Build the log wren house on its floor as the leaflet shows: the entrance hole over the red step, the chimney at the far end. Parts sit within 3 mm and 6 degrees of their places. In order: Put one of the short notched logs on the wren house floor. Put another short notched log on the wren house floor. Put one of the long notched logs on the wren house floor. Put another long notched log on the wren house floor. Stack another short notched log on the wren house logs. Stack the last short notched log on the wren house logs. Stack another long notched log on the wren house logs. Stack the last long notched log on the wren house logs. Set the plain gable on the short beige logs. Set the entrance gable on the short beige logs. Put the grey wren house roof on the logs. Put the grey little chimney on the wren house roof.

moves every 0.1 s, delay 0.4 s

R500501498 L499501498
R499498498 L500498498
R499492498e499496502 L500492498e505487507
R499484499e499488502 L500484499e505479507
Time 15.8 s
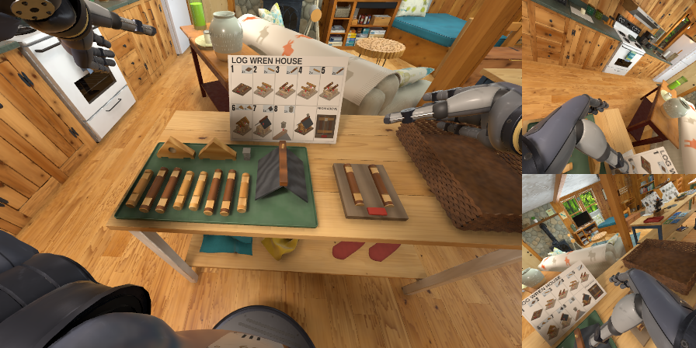C549 R563546322450552570583506555096t515488623i521606624m504606625r487607622l472604602e632558249 L439532360532545583594472478096t515512623i521394624m504394625r487393622l472396602e378535287 E516549

R499478498e499482502 L500478498e505474506
R499475498e498481504 L499475498e506473506
R499475498e498482504 L499475498e506474507
R499478498e499484503 L500479498e505475507
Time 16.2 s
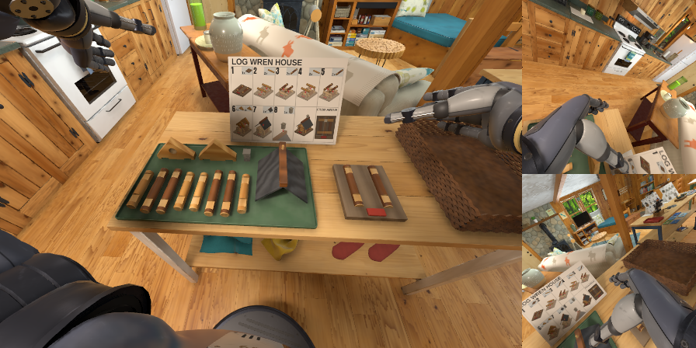C549 R563546322450552570583506555096t515488623i521606624m504606625r487607622l472604602e631559249 L439532360533545583594472478096t515512623i521394624m504394625r487393622l472396602e378537287 E516549

R499479498e499484502 L500480498e505475507
R499479498e499483502 L500479498e505474506
R499481498e499485502 L499481498e505476506
R499482499e499486502 L499482498e505477507
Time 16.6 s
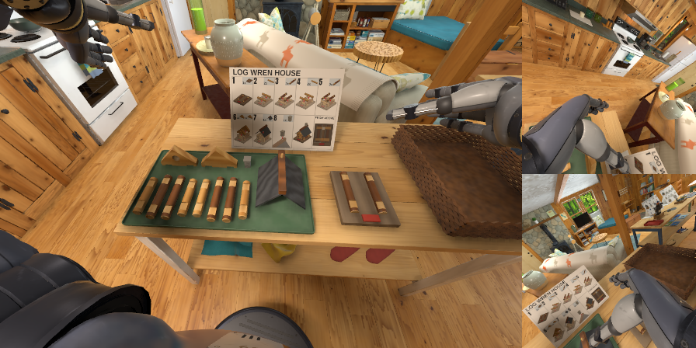C549 R563544322451552570583506555096t515488623i521606624m504606625r487607622l472604602e631558249 L438530360533545583594472478096t515512623i521394624m504394625r487393622l472396602e378536287 E516549

R499481499e499485501 L500482498e505476507
R499485498e500486500 L500485498e504477506
R500492498e500494500 L500492498e503485506
R500498498
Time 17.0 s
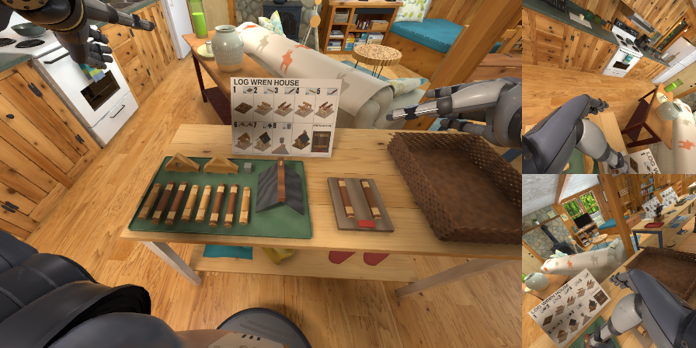C549 R563545321450552570583506555096t515488623i521606624m504606625r487607622l472604602e631558249 L438530359533545583594472479096t515512623i521394624m504394625r487393622l472396602e378535287 E516549

hold
hold
hold
L499500498
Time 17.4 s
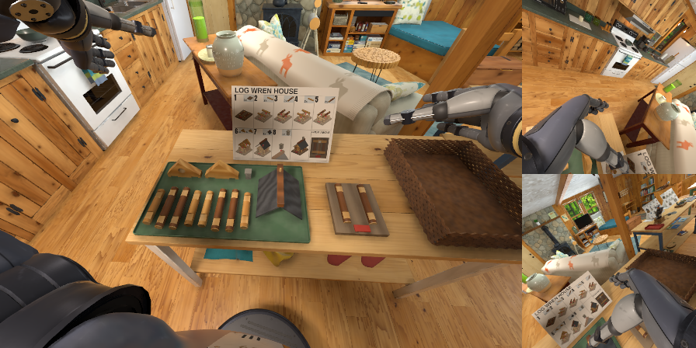C549 R563547322450552570583506555096t515488623i521606624m504606625r487607622l472604602e632558249 L439532359533545583594472478096t515512623i521394624m504394625r487393622l472396602e377536286 E516549

B498500495
B495500483
B491500468
L502499497 B486501454
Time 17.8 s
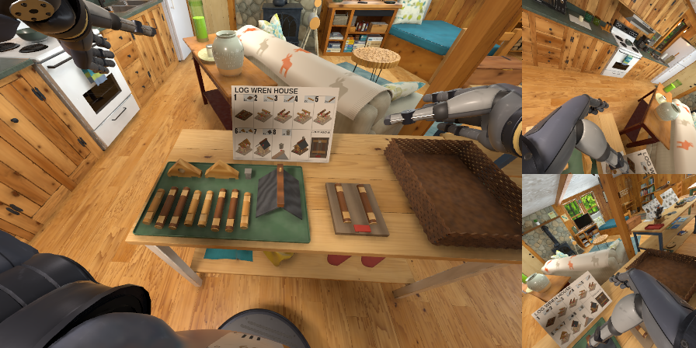C549 R563546321450552570583506555096t515488623i521606624m504606625r487607622l472604602e632558248 L439532359533545583594472478096t515512623i521394624m504394625r487393622l472396602e377535286 E516549

R501499495 B482501442
R501499495 L502499496 B480501434
B477501428
R507505500 L507503501 B476501424
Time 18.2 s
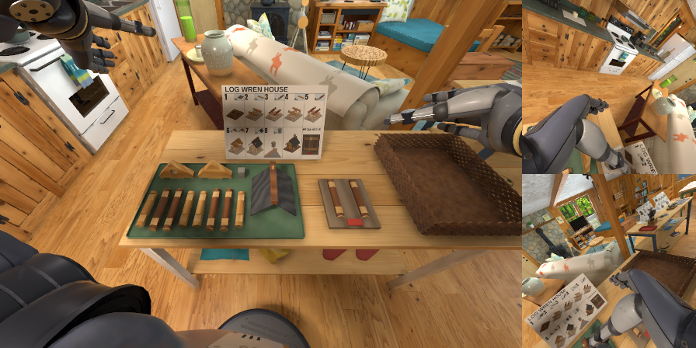C549 R563546321451552570583506555096t515488623i521606624m504606625r487607622l472604602e632558251 L438532359533545583594472478096t515512623i521394624m504394625r487393622l472396602e377536284 E516549

B478501427
L520495495 B481501433
B483501441
B486501453
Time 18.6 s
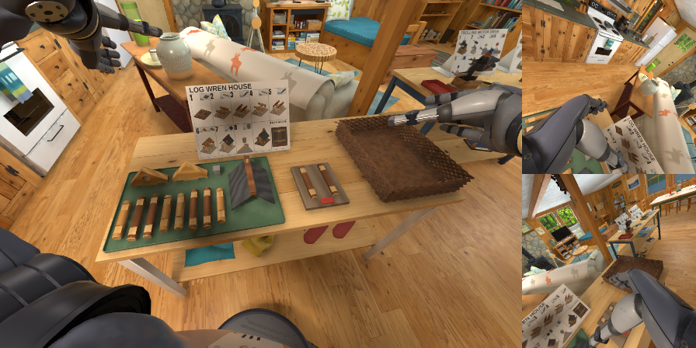C549 R567546322451552570583505555096t515488623i521606624m504606625r487607622l472604602e640560251 L442533360533545583593471479096t515512623i521394624m504394625r487393622l472396602e386534286 E516549

L496500496 B490500467
R497501505 B495500483
R497503510 L495506509 B499500497
L495506509 B500500508
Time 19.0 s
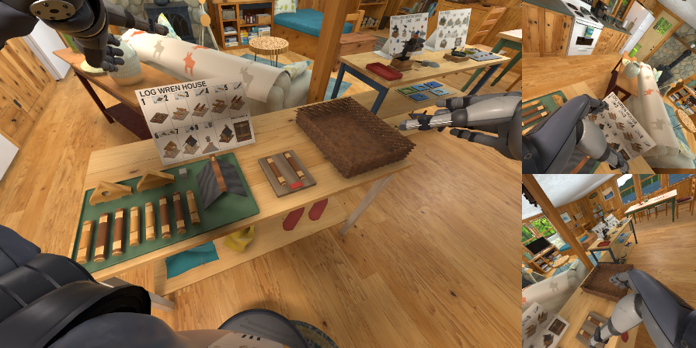C549 R569547319451552570583506555096t515488623i521606624m504606625r487607622l472604602e640560241 L445532358532545583594473478096t515512623i521394624m504394625r487393622l472396602e385531287 E516549

R495502506 B500500518
B500500526
L499499495 B500500534
R506500493 B500500541
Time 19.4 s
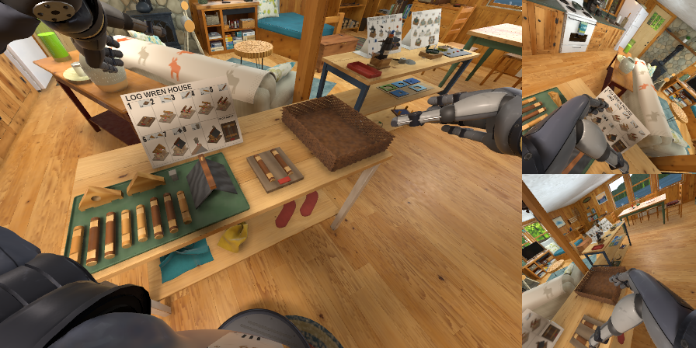C549 R567547323450551570583506555096t515488623i521606624m504606625r487607622l472604602e636561246 L442532361532545583594473478096t515512623i521394624m504394625r487393622l472396602e383533292 E516549

L512493487 B500500548
B500500554
B500500560
L500501500 B500500567
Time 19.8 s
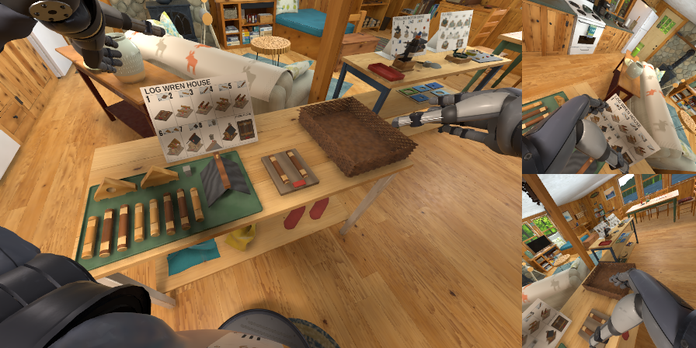C550 R568546320451553569583505555096t515488623i521606624m504606625r487607622l472604602e643560237 L444534358533546583593471479096t515512623i521394624m504394625r487393622l472396602e390532287 E516549

B500500572
B500500576
B500500579
B500500581
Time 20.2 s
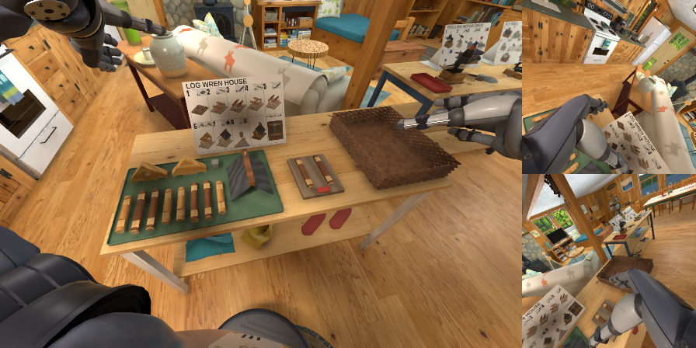C549 R569546320451552570584506555096t515488623i521606624m504606625r487607622l472604602e641560237 L444532358532545583594473478096t515512623i521394624m504394625r487393622l472396602e388531292 E516549

B500500582
B500500583
B500500584
R503502503 L501502502 B499501584
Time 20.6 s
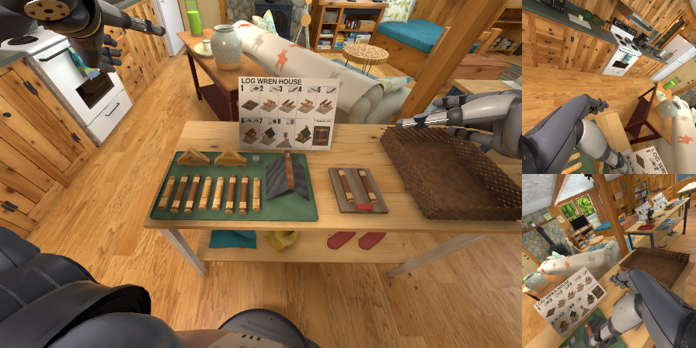C550 R569547320451553569583506555096t515488623i521606624m504606625r487607622l472604602e643560233 L444533357533545583594472479096t515512623i521394624m504394625r487393622l472396602e391531289 E516549

B498501583
R483502513 B499501580
L475512512499499498500 B501501575
B502501570
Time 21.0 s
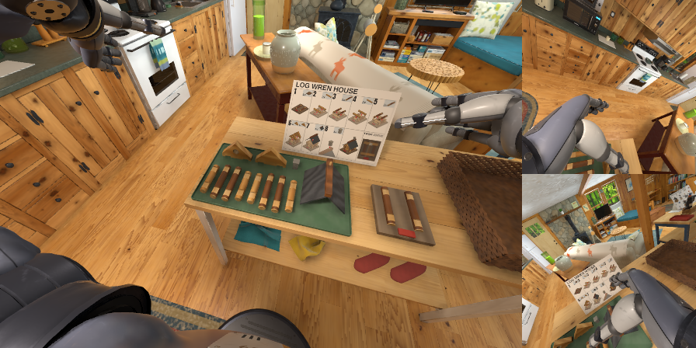C549 R567547322450551570584506555096t515488623i521606624m504606625r487607622l472604602e637561241 L443531360532544583594473478096t515512623i521394624m504394625r487393622l472396602e385532296 E516549

R475492491 B501501565
B500501559
L504497496 B499501552
R508505504 B500501545
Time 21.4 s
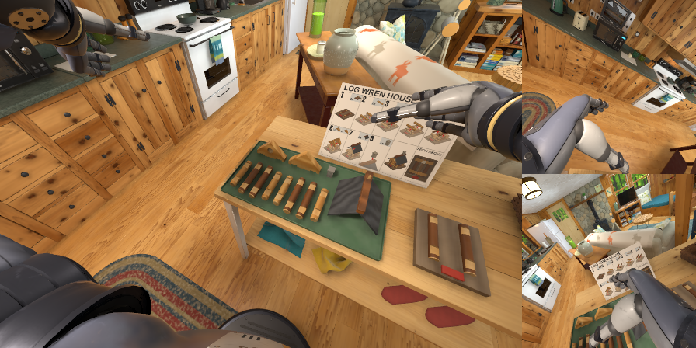C549 R557548324450551570584507554096t515488623i521606624m504606625r487607622l472604602e620558251 L432533361532546583594474479096t515512623i521394624m504394625r487393622l472396602e368540287 E516549

B500501539
R513506504 B500501531
L512499502 B500501522
B500501513
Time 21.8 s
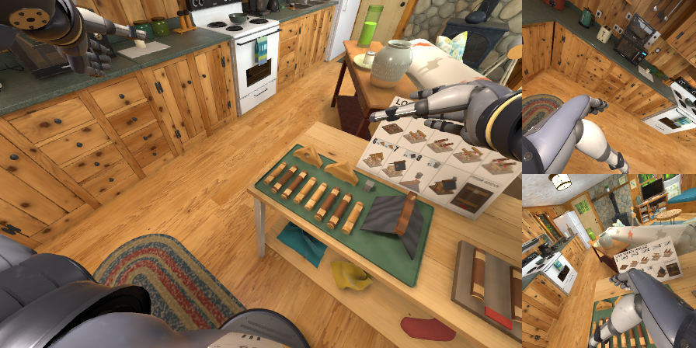C548 R560546325451552570583504555096t515488623i521606624m504606625r487607622l472604602e629558258 L435533362533544584593471479096t515512623i521394624m504394625r487393622l472396602e377541291 E516549

R499500498 L499501499
hold
R487497497 L487502497
hold
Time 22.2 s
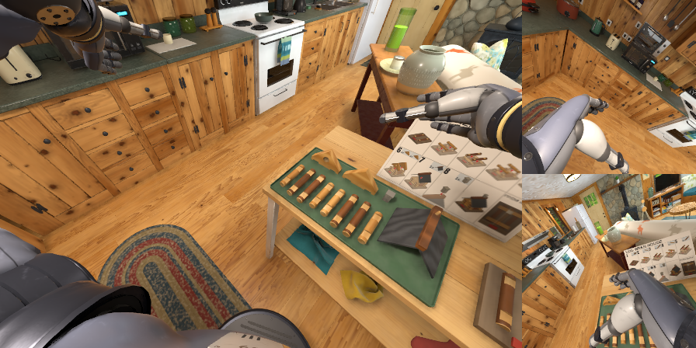C548 R564547326450552570583506555096t515488623i521606624m504606625r487607622l472604602e631561253 L439533364532545583594473479096t515512623i521394624m504394625r487393622l472396602e379536293 E516549

hold
hold
hold
R501503503
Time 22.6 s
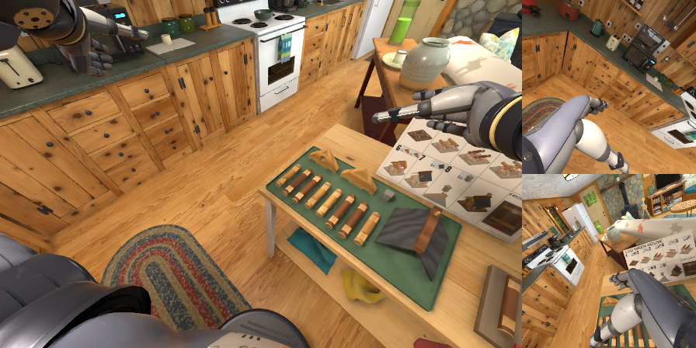C549 R558548324450551570583507555096t515488623i521606624m504606625r487607622l472604602e619558255 L433532362532546583594473479096t515512623i521394624m504394625r487393622l472396602e366539286 E516549

hold
hold
R501501500500500500500 L502501499 B500500500 E498500
E483500
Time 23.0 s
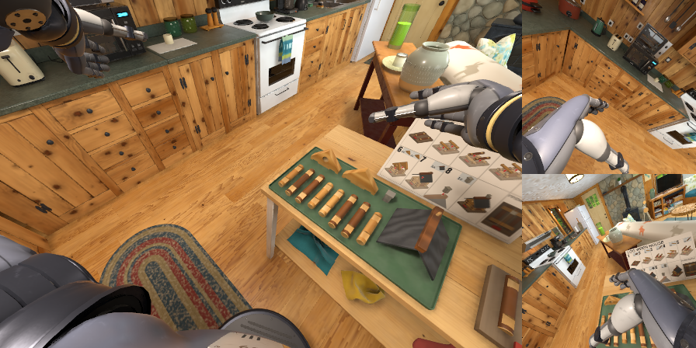C549 R558546324451552570583505555096t515488623i521606624m504606625r487607622l472604602e624557259 L433533362532544584594472479096t515512623i521394624m504394625r487393622l472396602e371541287 E516549

L494501498 E454500
E419499
E389499
E370499
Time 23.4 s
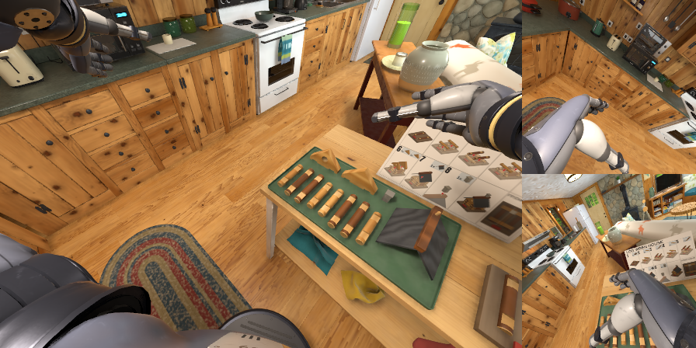C549 R558547324450551570583506555096t515488623i521606624m504606625r487607622l472604602e623558257 L434533361531545583594473479096t515512623i521394624m504394625r487393622l472396602e369539287 E516549

E367499
E379499
E407499
E443499
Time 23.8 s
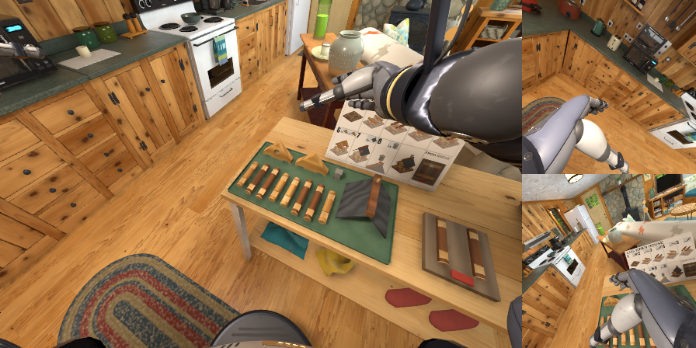C549 R522546337430551549560505580096t515488623i521606624m504606625r487607622l472604602e604557298 L392533329501545589595472512096t515512623i521394624m504394625r487393622l472396602e358542236 E496548

hold
hold
hold
hold
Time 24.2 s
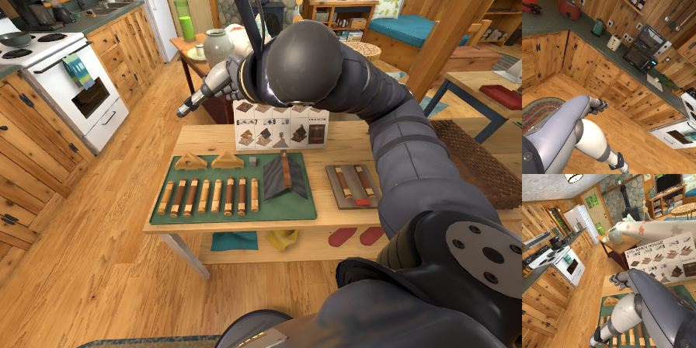C549 R470546334415551510514505599096t515488623i521606624m504606625r487607622l472604602e561557338 L359532266459545579578473556096t515512623i521394624m504394625r487393622l472396602e372541167 E468548

hold
hold
hold
Ri499500500m500493500r500499500
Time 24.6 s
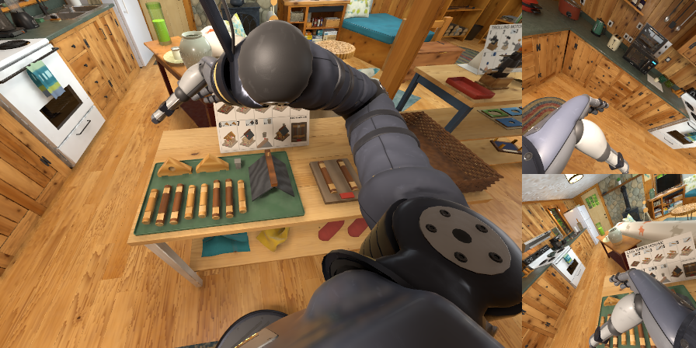C549 R464546331414551505508505600096t515488623i521606624m504606625r487607622l472604602e554557342 L357533257454545577574472561096t515512623i521394624m504394625r487393622l472396602e377542159 E464548

Ri497500500m500467494r500480501l501492504
Ri495500500m501445473r501448487l503463506
Ri495500500m502450457r502438457l507439486
Rm502473461r502460447l506448460
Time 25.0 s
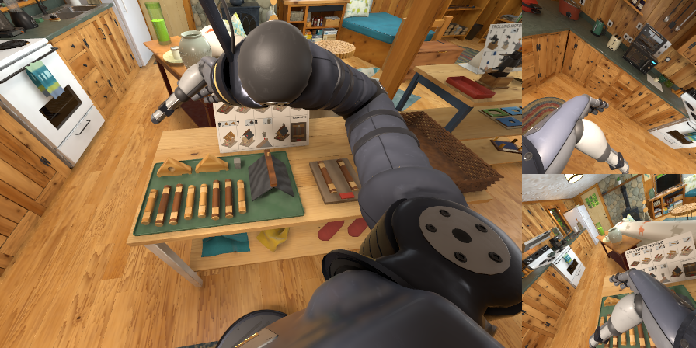C549 R464546331414551505508505600096t515488623i521606624m504606625r487607622l472604602e554557342 L357532257454545577574472561096t515512623i521394624m504394625r487393622l472396602e377542159 E464548

Rr502487462l504475456
Rm500498493r501499488l501496474
Rm500500495r500500498
Rr500500498
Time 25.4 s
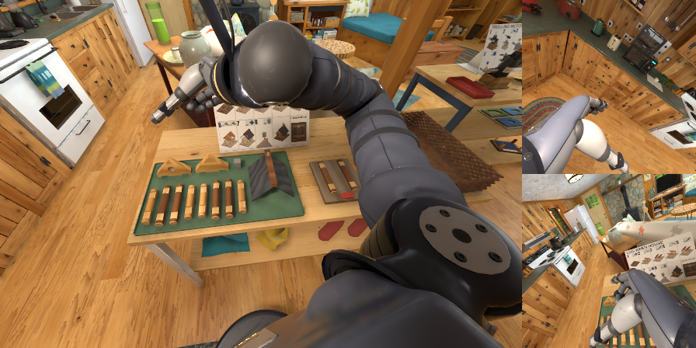C549 R464546331414551505508505600073t515488623i516605624m505547590r489544593l477551599e554557342 L357532257454545577574472561096t515512623i521394624m504394625r487393622l472396602e377542159 E464548

Rr500501497l500500498
Rr500500498
Rr500500499l500500498
hold
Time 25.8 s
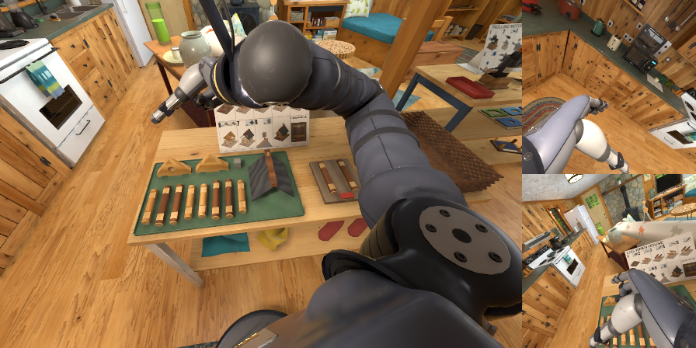C549 R464546331414551505508505600072t515488623i515605624m506543576r490540569l479538563e554557342 L357533257454545577574472561096t515512623i521394624m504394625r487393622l472396602e377542159 E464548

hold
Rt500506502i500488502l500501499
Rt500512502i500483502
R497501496t500511501i500485501
Rt500511500i500489500
Rt500509499i500489500
Rt500510500i500489500
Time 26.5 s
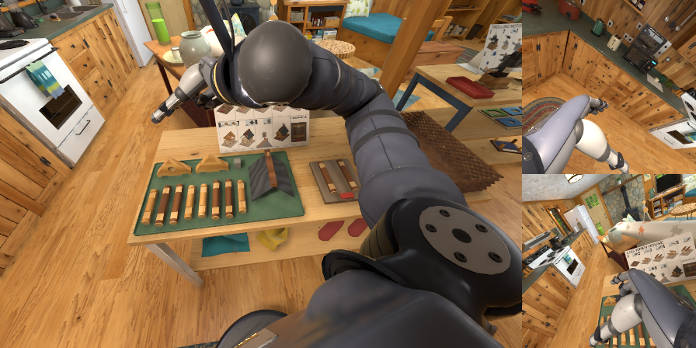C549 R464546331414551505508505600065t515491624i515598625m506544575r490540567l479539560e554557342 L357532257454545577574472561096t515512623i521394624m504394625r487393622l472396602e377542159 E464548

Rt500511500i500489500
Rt500511500i500495500
R496502497500499500500t500510500i500494500
R496504497502497498500t500509500
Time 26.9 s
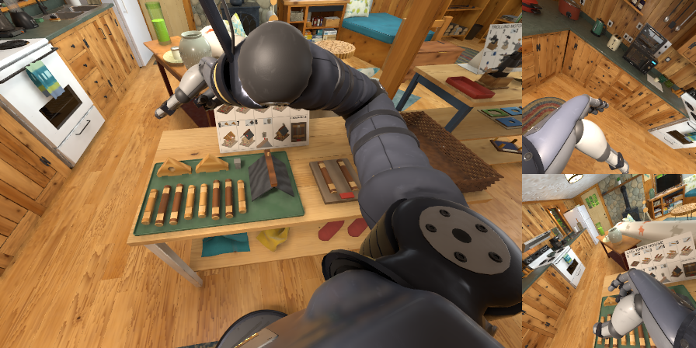C549 R464546331414551505508505600042t515506624i515581626m506544575r490540567l479539560e554557342 L357532257454545577574472561096t515512623i521394624m504394625r487393622l472396602e377542159 E464548

R496507497503496496500t500502500i500492499m500500499r500500499e533518493
R496510498505495494500t501514497i502483496m500500497r500500497l500500498e532522493
R495512499506493492500t500503499i500497499m500500501r500500499l500499500e531522492
R495514499508491491500t499500500i499506501m500500501r500500501e534524491
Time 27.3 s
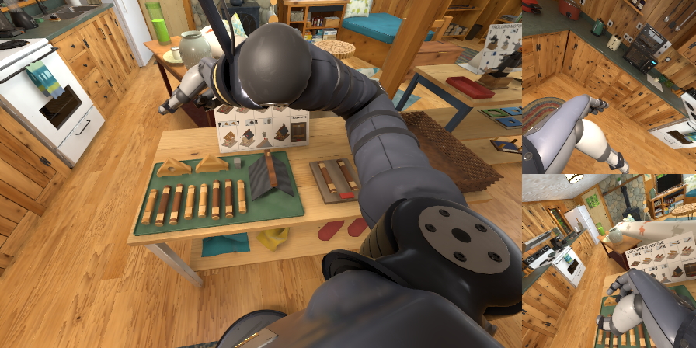C549 R464547332414551504507504600025t515518625i515572626m506544574r490540567l479539560e554557342 L357533257454545577574472561096t515512623i521394624m504394625r487393622l472396602e377542159 E464548

R495517500509490490500e534525490
R496520500511489489500e535526489
R496521501513488488500t500499500l501501500e535526488
R497523502514488486500e533526488
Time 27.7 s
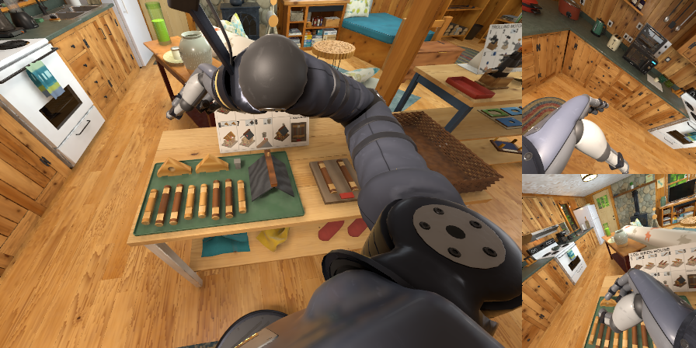C549 R463551332420559501498495600011t516527623i516563624m506543574r490540565l478539559e555561341 L357533257454545577574472561096t515512623i521394624m504394625r487393622l472396602e377542159 E464548

R498525503515487485500e536526487
R499527503517486485500e537526485
R501529504518485485500e536526482
R502530505519485484500e538525482
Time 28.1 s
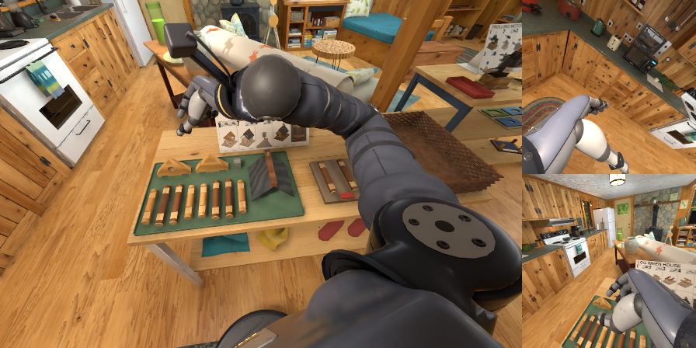C549 R463560334431572501480480596019t515523624i515570625m506544574r490540566l479539560e557570340 L357532257454545577575472561096t515512623i521394624m504394625r487393622l472396602e377542159 E464548

R504531506520485483500e537522481
R505531506521485483500e537520480
R506530507521484483500e536518479
R507530507521485483500e535517478
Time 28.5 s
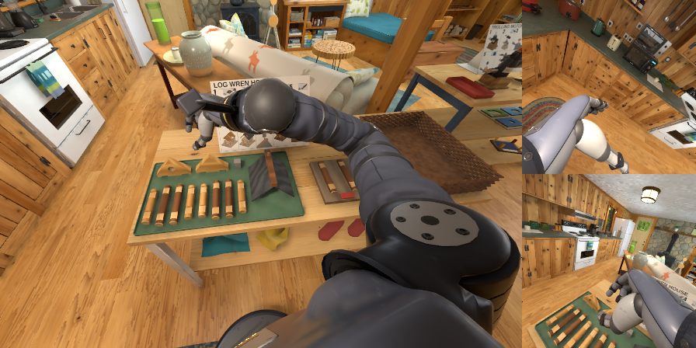C549 R465572337448585508454464581019t515523624i515570625m506544574r490540566l479539560e561580337 L357532257454545577574472561096t515512623i521394624m504394625r487393622l472396602e377542159 E464548

R508530507521485483500e535513478
R509529507521485483500e534510478
R509527507521486483500e532507480
R509526506520487483500e530505481
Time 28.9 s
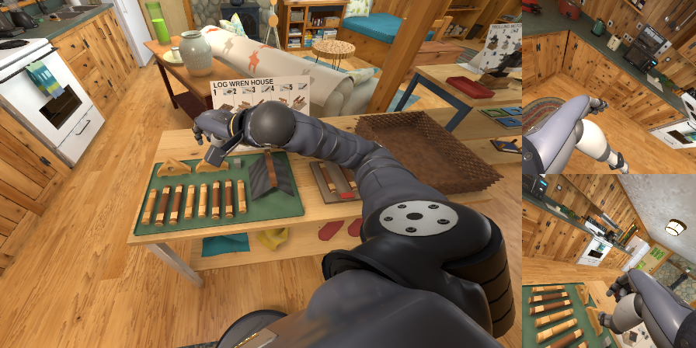C549 R469585342466591526428458555019t515523624i515570625m506544574r490540566l479539560e567589332 L357532257454545577574472561096t515512623i521394624m504394625r487393622l472396602e377541159 E464548

R509524505519487484500e529503481
R509522504518488485500e528501482
R509520504516489486500e527499484
R508517503515490487500e525497486
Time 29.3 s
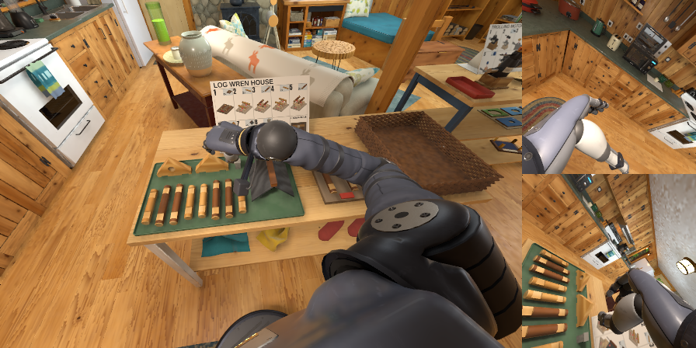C549 R474597347481586548410465526019t515523624i515570625m506544574r490540566l479539560e573597325 L357533257454545577575472561096t515512623i521394624m504394625r487393622l472396602e377542159 E464548

R506515502513491488500e523495488
R505513501511492490500e521494489
R504511500509494492500e519493490
R503509499507495493500e517493493
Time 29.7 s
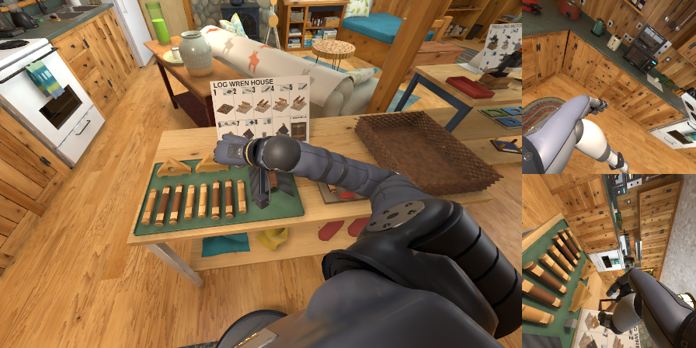C549 R480605351488575566402482503019t515523624i515570625m506544574r490540566l479539560e579602318 L357532257454545577574472561096t515512623i521394624m504394625r487393622l472396602e377542159 E464548

R501506498505496495500e515491495
R499504498503498497500e514490497
R498503497e512490498
hold
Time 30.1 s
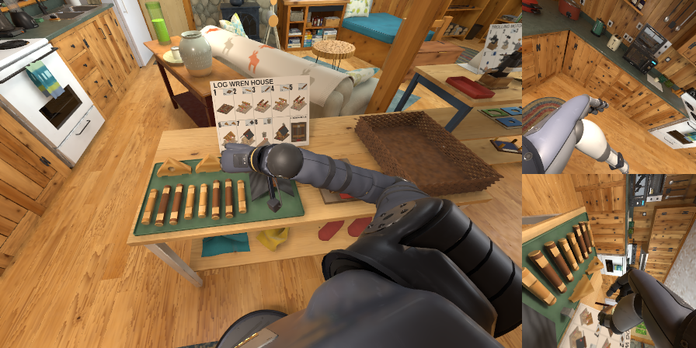C549 R483609353490565575401496491019t515523624i515570625m506544574r490540566l479539560e583604314 L357532257454545577574472561096t515512623i521394624m504394625r487393622l472396602e377542159 E464548

hold
hold
R497513497500499499500
R497526497
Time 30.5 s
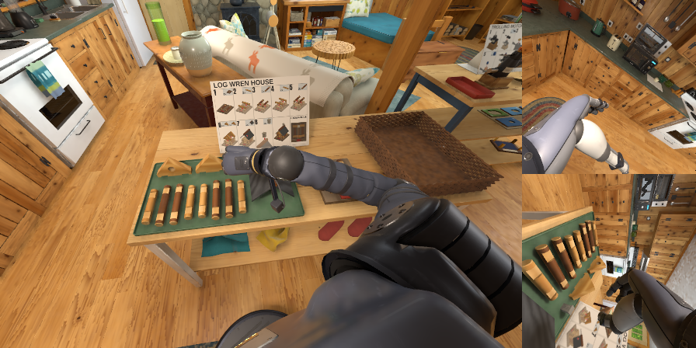C549 R484610354490562578401499488019t515523624i515570625m506544574r490540566l479539560e584604313 L357533257454545577574472561096t515512623i521394624m504394625r487393622l472396602e377541159 E464548

R498540496
R498549496
R498552496
R498549496
R498540496
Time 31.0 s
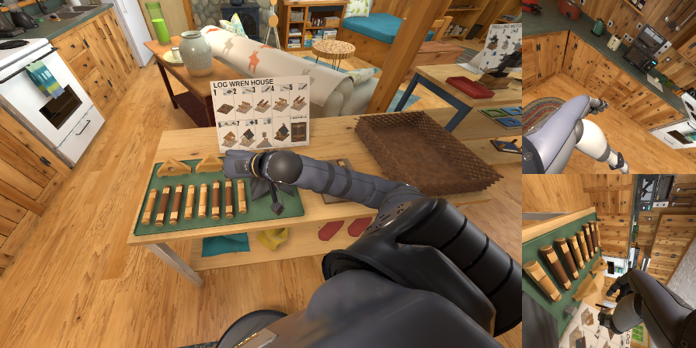C549 R484615354490562577401500488019t515523624i515570625m506544574r490540566l479539560e585606311 L357532257454545577574472561096t515512623i521394624m504394625r487393622l472396602e377542159 E464548

R499528496
R499514497
R498505497
hold
